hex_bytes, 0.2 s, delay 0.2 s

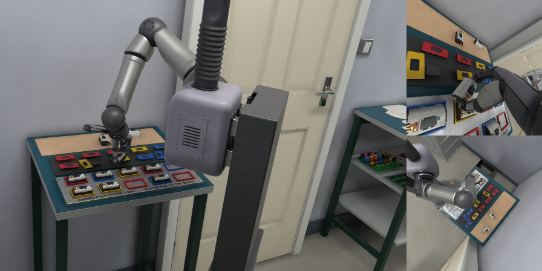R -185 715 1323, 0 100 0, 24 0 97, 51, tips 13 7 105, 20 71 105, 5 71 105, -8 36 47. Base. Camera 1626, 6 41 91, 99 -13 0

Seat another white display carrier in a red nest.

6417948168007ECB2C8C4800800800800800800800800800800800800800800800
